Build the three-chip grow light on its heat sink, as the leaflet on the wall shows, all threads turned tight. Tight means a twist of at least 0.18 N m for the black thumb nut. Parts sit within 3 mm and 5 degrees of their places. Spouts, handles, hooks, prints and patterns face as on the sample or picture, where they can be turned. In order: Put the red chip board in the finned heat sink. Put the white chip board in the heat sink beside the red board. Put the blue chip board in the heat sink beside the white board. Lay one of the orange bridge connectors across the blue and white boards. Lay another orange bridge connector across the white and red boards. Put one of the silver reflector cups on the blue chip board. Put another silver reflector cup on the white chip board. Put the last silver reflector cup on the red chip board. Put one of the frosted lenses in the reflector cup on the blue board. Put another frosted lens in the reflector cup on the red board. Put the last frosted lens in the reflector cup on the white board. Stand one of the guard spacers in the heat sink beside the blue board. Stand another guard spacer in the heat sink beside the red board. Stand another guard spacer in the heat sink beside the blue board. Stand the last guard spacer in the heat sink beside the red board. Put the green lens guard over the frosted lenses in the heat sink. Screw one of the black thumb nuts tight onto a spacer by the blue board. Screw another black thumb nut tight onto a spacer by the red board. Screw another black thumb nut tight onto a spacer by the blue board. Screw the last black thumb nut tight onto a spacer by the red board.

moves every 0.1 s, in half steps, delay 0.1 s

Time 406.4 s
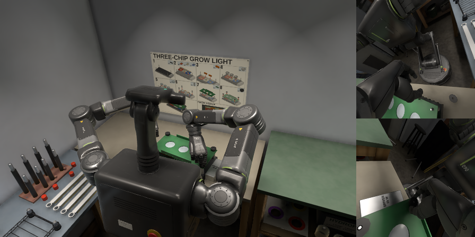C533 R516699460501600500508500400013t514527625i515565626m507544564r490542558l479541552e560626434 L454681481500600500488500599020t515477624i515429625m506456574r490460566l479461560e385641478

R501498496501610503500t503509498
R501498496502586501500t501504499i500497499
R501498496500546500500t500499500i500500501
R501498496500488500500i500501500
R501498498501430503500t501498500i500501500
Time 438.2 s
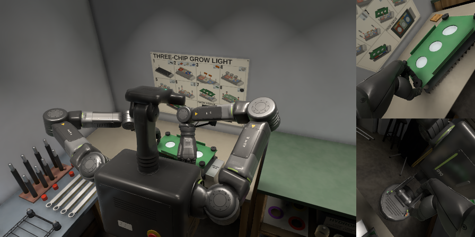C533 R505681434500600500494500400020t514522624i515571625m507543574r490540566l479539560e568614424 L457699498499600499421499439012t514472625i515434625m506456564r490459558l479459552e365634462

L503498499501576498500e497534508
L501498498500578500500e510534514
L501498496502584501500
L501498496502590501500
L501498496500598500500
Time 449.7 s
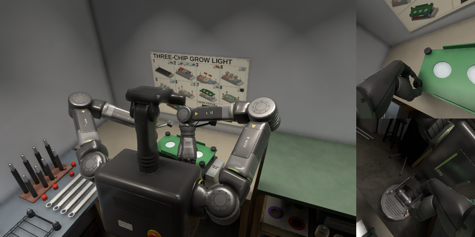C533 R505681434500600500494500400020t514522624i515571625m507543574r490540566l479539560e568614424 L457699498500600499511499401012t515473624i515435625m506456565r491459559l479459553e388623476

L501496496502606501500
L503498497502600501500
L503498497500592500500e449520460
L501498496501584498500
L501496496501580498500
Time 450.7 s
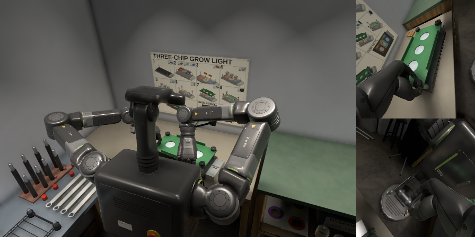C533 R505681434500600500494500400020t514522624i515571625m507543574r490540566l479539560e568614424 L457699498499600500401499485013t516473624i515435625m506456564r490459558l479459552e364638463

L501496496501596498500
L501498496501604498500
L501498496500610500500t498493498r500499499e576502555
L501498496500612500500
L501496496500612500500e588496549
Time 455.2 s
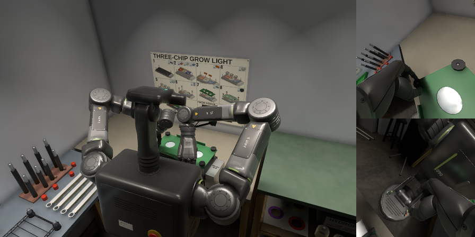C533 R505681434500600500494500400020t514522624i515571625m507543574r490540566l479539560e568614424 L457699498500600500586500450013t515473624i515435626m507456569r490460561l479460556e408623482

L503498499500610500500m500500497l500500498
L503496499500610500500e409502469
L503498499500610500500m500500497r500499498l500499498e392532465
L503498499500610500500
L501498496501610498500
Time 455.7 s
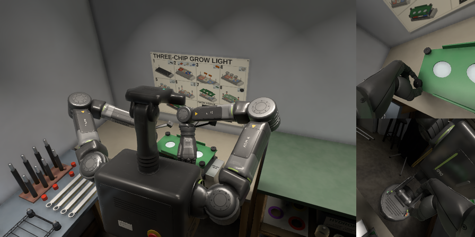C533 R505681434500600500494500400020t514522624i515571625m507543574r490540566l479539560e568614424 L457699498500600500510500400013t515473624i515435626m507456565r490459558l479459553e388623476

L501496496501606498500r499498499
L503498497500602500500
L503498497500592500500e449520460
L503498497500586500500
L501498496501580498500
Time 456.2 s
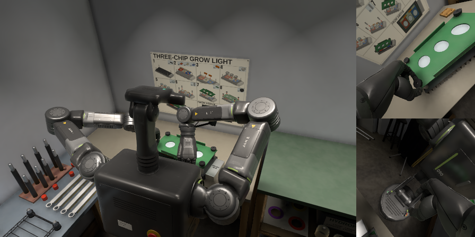C533 R505681434500600500494500400020t514522624i515571625m507543574r490540566l479539560e568614424 L457699498499600500431499428013t515473624i515435626m507456564r490458557l479458552e366633464

L501498496501578498500e488524493
L501496496501576498500e494536504
L501496496500578500500
L501498496500584500500
L502496494500588500500
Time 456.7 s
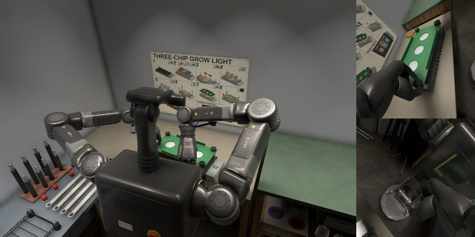C533 R505681434500600500494500400020t514522624i515571625m507543574r490540566l479539560e568615424 L457699498500600500401500486013t516473624i515435626m507456564r490458557l479458552e364639463

L502498494500598500500
L502498494500606500500t499492498
L502498494500610500500e578504556
L499498496500612500500
L499498496500612500500e590498550
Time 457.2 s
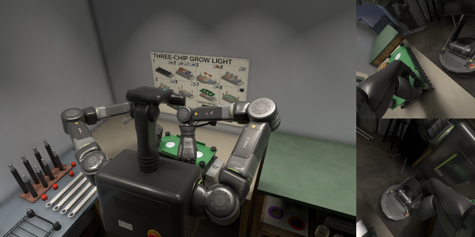C533 R505681434500600500494500400020t514522624i515571625m507543574r490540566l479539560e568614424 L457699498500600500425500566013t515474624i515435626m507456564r490458557l479458552e377641473

L499498496500612500500
L499496496500612500500e589494537
L499498497502606501500t500493499i501507498
L499496497502574501500t500497500i500502500
L501498498502530501500t499500500i500499500
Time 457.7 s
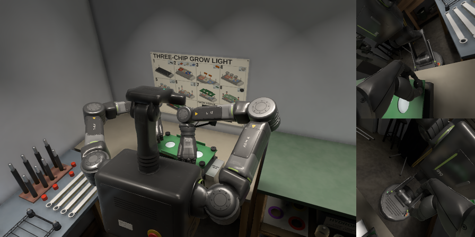C533 R505681434500600500494500400020t514522624i515571625m507543574r490540566l479539560e568614424 L457699498501600500508500600013t515474625i515436626m507456564r490458557l479458552e397640483

L501498498501472503500t500501500i500498500e485496495
L501498498501424503500t499502500i500498500
L501498498500398500500t500502500i500497500e427502473
L501498498501392498500t500504500i500496500
L501496498500390500500
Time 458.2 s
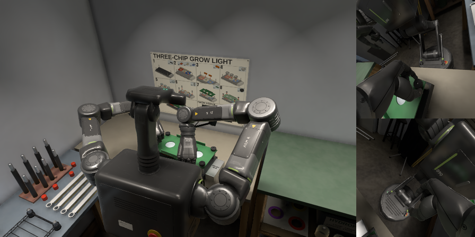C533 R505681434500600500494500400020t514522624i515571625m507543574r490540566l479539560e568614424 L457699498500600500465500594018t514477625i515432626m507456564r490458557l479458552e392640481

L501496498500390500500t500501500i500497500m500501503r500500502l500501502e413496451
L500496500500390500500t500498500m500500506r500500504l500500503
L500498500503390499500i500500499m500500506r500500504l500502505
L501498498503398499500m499500506r500502506l500501503
L501496498501406498500m499501504r500502504e450492456
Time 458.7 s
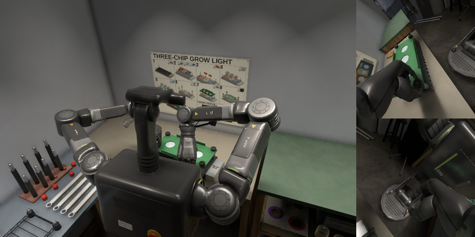C533 R505681434500600500494500400020t514522624i515571625m507543574r490540566l479539560e568614424 L457699498499600500404499527020t515477625i515429625m507456570r490458561l478460556e372640470

L503496499501410498500m500500502r500502503l500500502
L503496499500416500500m500500502r500500502
L503498497500420500500t500498499l501501503
Re497500501 L501498498500420500500t500494499i500504500e494510493
Re497500501 L501498498500418500500t500494500e501524504
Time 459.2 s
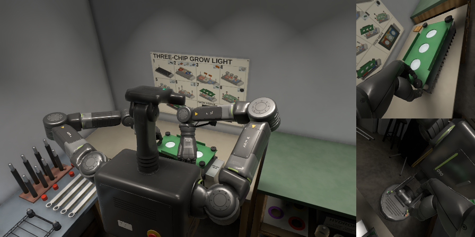C533 R505681434500600500494500400020t514522624i515571625m507543574r490540566l479539560e568614424 L457699498499600500410499455018t515476624i515429625m506457574r490460566l478461559e363638462

L500496500501424498500t501501500e510528512
L502496501501450498500i500504500
Li500504500
Li500504500
Lt500499500i500501500
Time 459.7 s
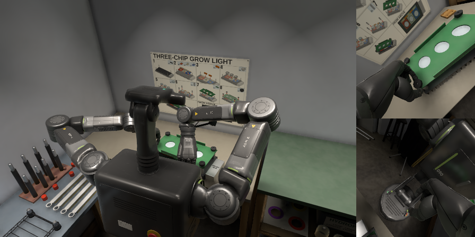C533 R505681434500600500494500400020t514522624i515571625m507543574r490540566l479539560e568614424 L457699498501600500437500422015t515476624i515435625m506457574r490460566l479461560e364642464

Lt500494499i500504499m500500499r500500499l500500499
Lt501492499i501506498m500500497r500500497l501500497
hold
L499498496t500493499i501507499m500500497r500500497l501499497
Lm500500497r500500497l501500497
Lt500494499m500500497l500500498
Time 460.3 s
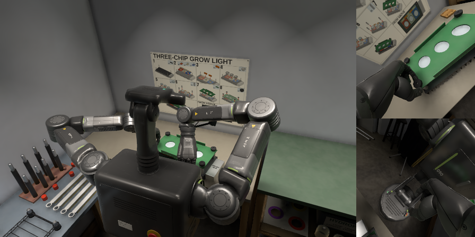C533 R505681434500600500494500400020t514522624i515571625m507543574r490540566l479539560e568614424 L457699498501600500437500422013t515474624i515435625m506457571r490460563l479461556e364642464

Li501507498m500500497r500500497l500500498
hold
Lm500500497r500499498l500499498
hold
hold
Lm500499499r500499498l500499499
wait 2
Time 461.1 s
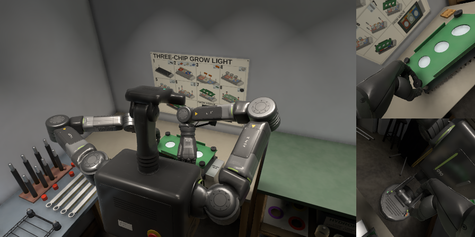C533 R505681434500600500494500400020t514522624i515571625m507543574r490540566l479539560e568614424 L457699498501600500437500422013t515473624i515435625m506456565r490459558l478459552e364642463

hold
hold
L501498496499532502500
L501498496499566502500
L501498498500584500500
L501498498501584498500
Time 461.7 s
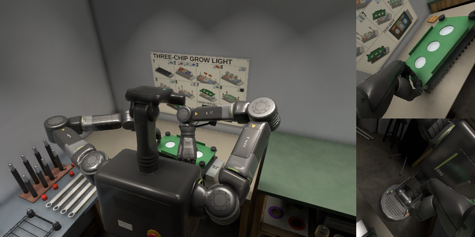C533 R505681434500600500494500400020t514522624i515571625m507543574r490540566l479539560e568614424 L457699498499600499418499443013t515473624i515435625m506456565r490458557l478459552e363643462

L501498498501584498500
L501498498501584498500
L501498496501558498500
L501498496503528499500
L501498496502506501500
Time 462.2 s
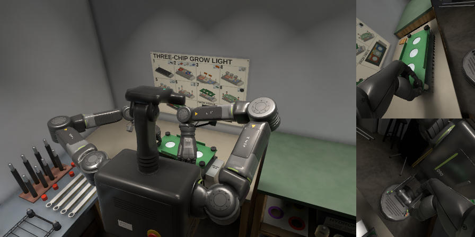C533 R505681434500600500494500400020t514522624i515571625m507543574r490540566l479539560e568614424 L457699498500600500400500500013t516474624i515435625m506456565r490458557l478459552e365644464

hold
hold
Lt500490498i502511497r500499501
L501498498500504500500t501477492i504524491m500500501r500500501l501500501
L501498498500518500500t503463484i507536482
L501498498500532500500t504459481i508540478m500500499r500500499l501500500
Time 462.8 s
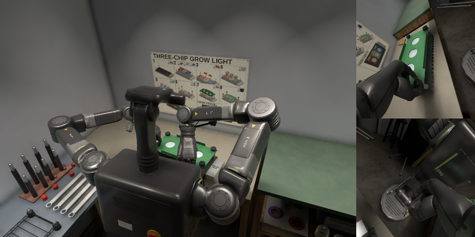C533 R505681434500600500494500400020t514522624i515571625m507543574r490540566l479539560e568614424 L457699498500600500400500502012t516473624i516436625m506456565r490458558l478459552e365644465

L501498496500540500500t503459480i508541477m500499498r500499498l500499499
L501498496500542500500
L501498496500540500500e523498519
L501498496500540500500m500500499l500500499
L501498496500538500500
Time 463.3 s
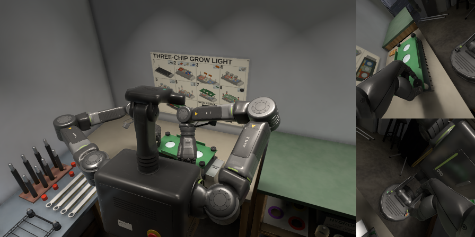C533 R505681434500600500494500400020t514522624i515571625m507543574r490540566l479539560e568614424 L457699498500600500405500532011t517471624i515436625m507455563r490457557l478458552e370645469

L501498496499536502500
L501498496499534502500
L501498496500534500500
L501498496500530500500
L501498496502524501500
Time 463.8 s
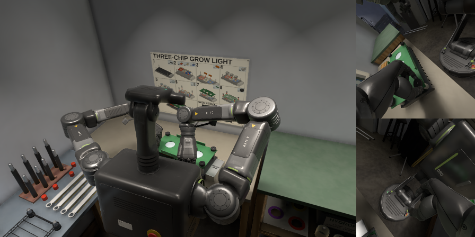C533 R505681434500600500494500400020t514522624i515571625m507543574r490540566l479539560e568614424 L457699498500600500420501559011t519471624i515436625m507455563r490457556l478458551e376646473

L499498496501516503500t499461480i509542476
L499498496
Lt497461481
L499498496500500500500
hold
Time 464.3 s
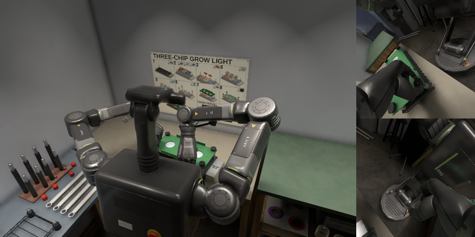C533 R505681434500600500494500400020t514522624i515571625m507543574r490540566l479539560e568614424 L457699498500600500427500568010t520471624i515435625m507455563r490457556l478458551e379646475

L501498496500506500500e507494505
L501498496500514500500t496461481
L501498496501522503500
L501498496501524503500
L501498496500524500500
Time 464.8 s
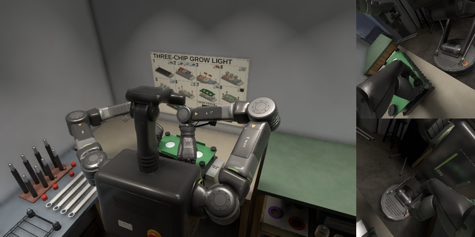C533 R505681434500600500494500400020t514522624i515571625m507543574r490540566l479539560e568614424 L457699498500600500432500574010t520471624i515436625m507455563r490457556l478458551e380645476

L501498496500524500500t494461481
L501498496500524500500
L501498496501522503500
L501498496500522500500i509543475
L501498498500522500500
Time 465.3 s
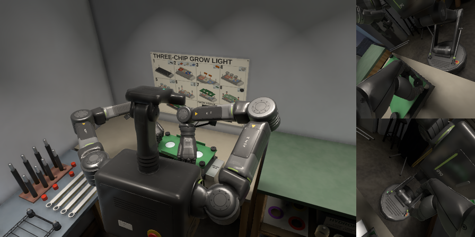C533 R505681434500600500494500400020t514522624i515571625m507543574r490540566l479539560e568614424 L457699498500600500448500585011t520471624i515436625m507455563r490457556l478458551e385646479

L501498498500522500500
L501498496502520501500t492461481i508543475e520492509
L501498498502518501500
L501498498500516500500
L501498498499512502500
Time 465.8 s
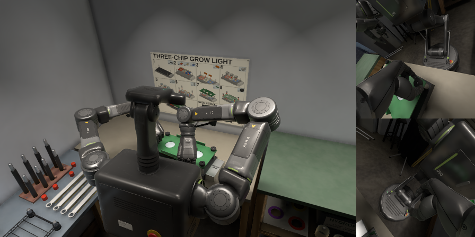C533 R505681434500600500494500400020t514522624i515571625m507543574r490540566l479539560e568614424 L457699498500600500462500592010t520471624i515435625m507455563r490457556l478458551e388645480

hold
hold
Lt496470488i506535484
Lt496489497i502513496
L501496496t500501500i500499500
Lt499501500
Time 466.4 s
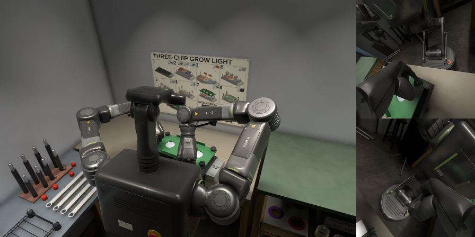C533 R505681434500600500494500400020t514522624i515571625m507543574r490540566l479539560e568614424 L458699498500600500466500594011t521471624i515435625m507455563r490457556l478458551e390645481

Lt499501500i500498500
Lt498502500i500498500
Lt497506500i500496500m500500502r500501501l500501501
Lt495506500i500496500m500501506r500502504
Lt495503500i500498500m500502507r500501503l501502505
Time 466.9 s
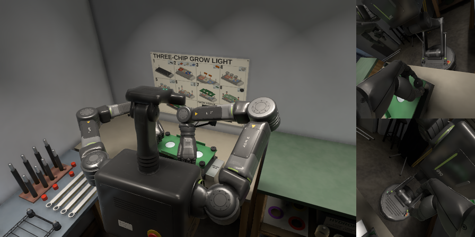C533 R505681434500600500494500400020t514522624i515571625m507543574r490540566l479539560e568614424 L457699498500600500467500594019t520476624i515430625m507455564r490458557l478459551e390645481

Lm500501507r500501507l500501503
Lt498499500m500500506l500501503
Lm500499503l500501504
L501496498m500500502r500500502
Lr500500502l501500503
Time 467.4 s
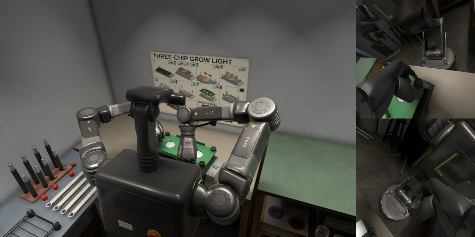C533 R505681434500600500494500400020t514522624i515571625m507543574r490540566l479539560e568614424 L457699498500600500467500594020t516478624i515428625m507456573r490460564l478461557e390645481

L501492498
L501482498m500500501
L500466500501498498500t499503500i500497500l500500501
L497446503501488498500t499506500i500495500
L492432505500476500500
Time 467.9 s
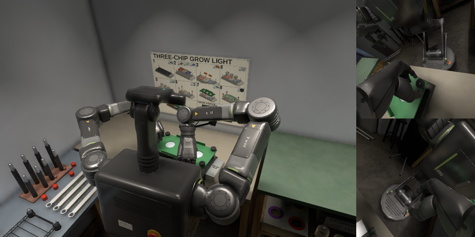C533 R505681434500600500494500400020t514522624i515571625m507543574r490540566l479539560e568614424 L457695498500600500466500594022t515479624i515427625m507457574r490460566l479461559e390644481

L488438509500468500500t500503500
L488452510500464500500e472478483
L490464511500462500500
L490468511500460500500
L490472511500462500500
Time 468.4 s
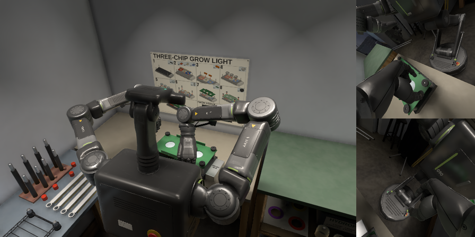C533 R505681434500600500494500400020t514522624i515571625m507543574r490540566l479539560e568614424 L454682501500600500440500580028t515483624i515424625m507457574r490460566l479461560e383639477

L487472512500462500500
L489472513500462500500
L487470512500462500500
L488470510502462501500
L488470510502460501500
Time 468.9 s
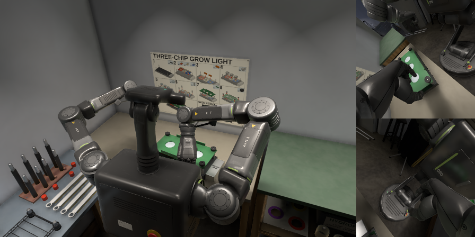C533 R505681434500600500494500400020t514522624i515571625m507543574r490540566l479539560e568614424 L451676505500600500417501556028t515483624i515424625m507457574r490460566l479461560e376638473

L490472511500462500500
L490476511500464500500e480490484
L492494510500472500500
L494508504500482500500
L498510499500492500500
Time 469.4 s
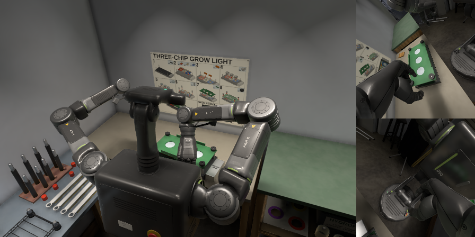C533 R505681434500600500494500400020t514522624i515571625m507543574r490540566l479539560e568614424 L448672508500600500404500529028t515483624i515424625m507457574r490460566l479461560e371637468

hold
L501498498
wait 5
L503496499
hold
hold
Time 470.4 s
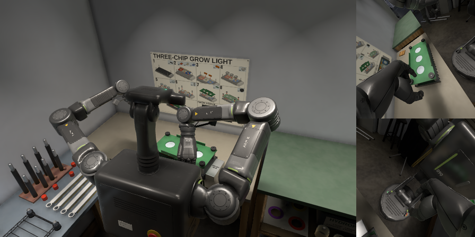C533 R505681434500600500494500400020t514522624i515571625m507543574r490540566l479539560e568614424 L448673508500600500404500528028t515483624i515424625m507457574r490460566l479461560e370637468

hold
hold
hold
hold
hold
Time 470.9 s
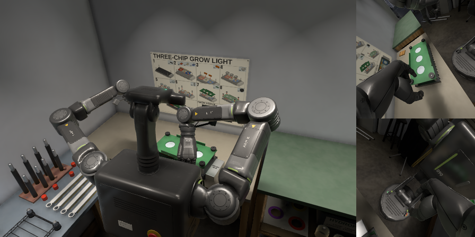C533 R505681434500600500494500400020t514522624i515571625m507543574r490540566l479539560e568614424 L448673508500600500404500528028t515483624i515424625m507457574r490460566l479461560e370637468

hold
hold
hold
hold
hold
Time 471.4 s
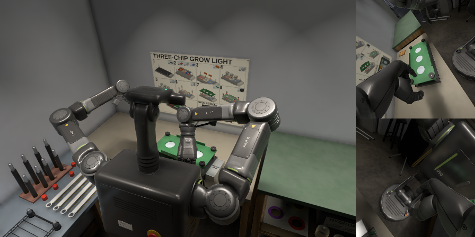C533 R505681434500600500494500400020t514522624i515571625m507543574r490540566l479539560e568614424 L448673508500600500404500528028t515483624i515424625m507457574r490460566l479461560e370637468

done
